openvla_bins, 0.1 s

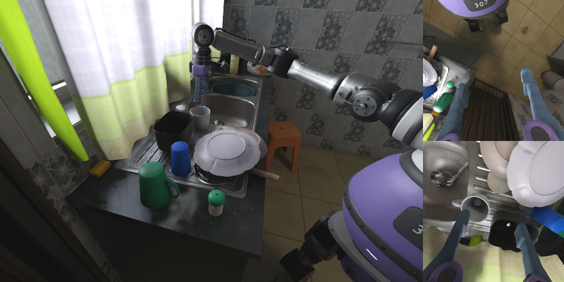R -38 -183 760, -4 79 61, -28 57 -77, 89. L 296 67 187, -4 80 60, 50 54 -68, 100. Camera 510, 4 -80 -60

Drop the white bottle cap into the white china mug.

129 129 124 128 128 128 249 128 128 128 128 128 128 255
